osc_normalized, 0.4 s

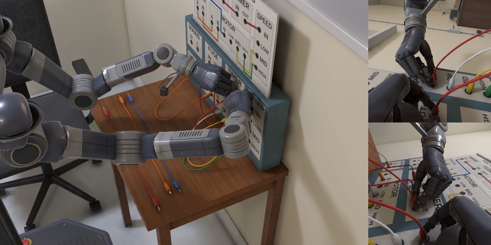R 690 -199 212, 74 31 -60, -3 90 43, 1, tips 17 36 124, 20 59 127, 7 45 63, -10 43 56, -22 42 51. L 686 -110 196, 74 -31 -59, 3 90 -44, 1, tips 17 -37 124, 18 -60 126, 7 -45 63, -10 -43 56, -22 -41 51. Base. Camera 137 -1064 1120, 27 67 -69, 91 -41 -3

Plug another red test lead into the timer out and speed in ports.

[-0.154, 0.005, -0.003, -0.001, -0.031, -0.037, 0.86, 0.004, -0.032, 0.002, -0.001, 0.038, 0.002, 0.000, 0.000, 0.000, 0.000, 0.000, 0.000, 0.000, 0.000, 0.000, -0.138, -0.028, -0.006, -0.001, -0.027, 0.071, 0.83, 0.000, 0.032, 0.001, -0.001, -0.030, 0.001, 0.000, 0.000, 0.000, 0.000, 0.000, 0.000, 0.000, 0.000, 0.000, 0.002, 0.000, 0.001]
